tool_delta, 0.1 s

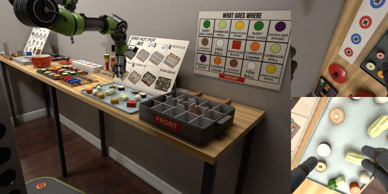R -114 258 1055, 1 100 -1, -14 -1 -99, 68, tips 0 -43 146, 12 42 147, -12 42 147. L -462 117 1550, 17 84 52, -36 54 -76, 126, tips 0 75 145, 12 -74 147, -12 -74 147. Base. Camera 369, 0 35 94, 100 -1 0

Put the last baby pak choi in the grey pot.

R469495499501499475501t500500500i500500500m500500500 L500500500 B500500500
